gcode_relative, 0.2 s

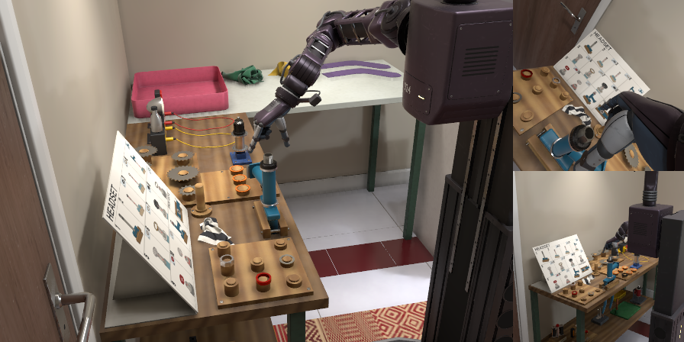R 385 -217 1027, 4 1 -100, 98 19 4, 60, tips 12 -10 103, 13 89 104, 5 37 63, -8 34 56, -18 32 51. Base. Camera 611 913 1557, -15 -88 -46, -98 19 -4

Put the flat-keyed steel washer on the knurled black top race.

G91 G1 X0.2 Y9.5 Z-8.1 A0.1 B0.0 C3.5 S43.8
M100 (thumb) 1.0 13.2 -4.3
M100 (index) 0.1 -11.3 -3.0
